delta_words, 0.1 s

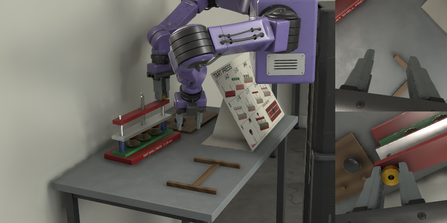R -41 559 1948, 0 100 0, -73 0 -68, 25. L 46 589 1701, -6 91 42, 99 0 13, 50. Base. Camera 723, -1 30 95, 100 4 0

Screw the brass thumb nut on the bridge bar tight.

R right 0 cw 34 close 25 L right 0 B500500500
